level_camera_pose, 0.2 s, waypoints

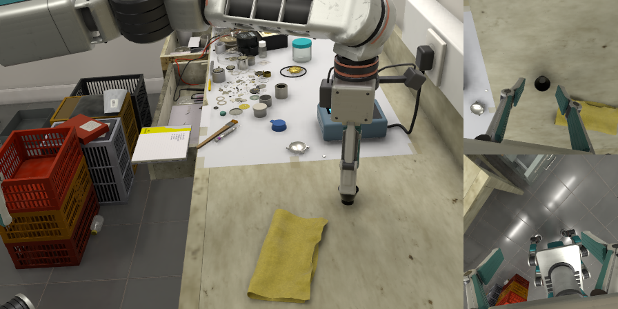R -350 364 379, 0 100 0, -60 0 -80, 144. L 158 495 675, 0 100 0, -28 0 -96, 63. Camera 559, -5 55 83, 100 8 0
R412591345500600500440500420144 L540624419500600500472500404063

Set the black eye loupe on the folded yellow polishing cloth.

L540629419500600500472500404056
